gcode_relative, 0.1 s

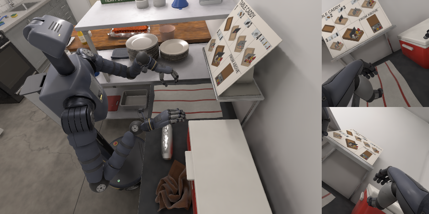R 493 -237 213, 86 -8 -50, 50 -5 87, 50, tips 15 14 124, 21 79 125, 4 80 125, -12 80 122, -28 83 109. L 526 9 222, 19 -27 -95, -93 26 -26, 42, tips 15 -18 124, 21 -75 125, 4 -75 125, -12 -76 122, -27 -78 109. Base. Camera 344 -638 848, 10 62 -78, 96 -27 -9

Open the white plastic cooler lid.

T1 G91 G1 X0.0 Y0.0 Z0.0 A0.0 B0.0 C0.0 S50.4
M100 (base) 11.4 -0.1 -1.5
